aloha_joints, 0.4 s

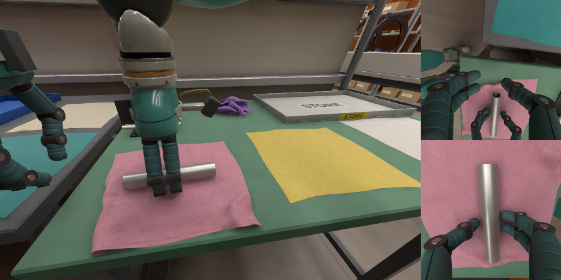R joints 95 28 -87 96 88 -75 -97, 395 28 17, -1 0 -100, -100 -7 1, 34, tips 0 -27 145, 12 25 146, -12 26 146. L joints 89 65 -80 123 -88 80 80, 368 169 82, -1 0 -100, 100 6 -1, 32, tips 0 25 146, 12 -24 147, -12 -24 147. Torso joints 483. Base. Head -9 31. Camera 197 -13 201, 84 -13 -52, -15 -99 0
[1.561, 1.135, -1.392, 2.139, -1.531, 1.401, 1.393, 0.26, 0.000, 0.025, 0.146, 0.012, -0.024, 0.147, -0.012, -0.024, 0.147, 1.651, 0.489, -1.522, 1.669, 1.544, -1.317, -1.693, 0.27, 0.000, -0.027, 0.145, 0.012, 0.025, 0.146, -0.012, 0.026, 0.146, 0.483, 0.000, 0.000, 0.000, -0.149, 0.549]

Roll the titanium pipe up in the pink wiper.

[1.563, 1.119, -1.393, 2.154, -1.537, 1.401, 1.425, 0.26, 0.000, 0.025, 0.146, 0.012, -0.023, 0.147, -0.012, -0.023, 0.146, 1.666, 0.498, -1.508, 1.677, 1.561, -1.332, -1.694, 0.28, 0.000, -0.028, 0.146, 0.012, 0.024, 0.146, -0.012, 0.025, 0.147, 0.483, 0.000, 0.000, 0.000, -0.149, 0.548]
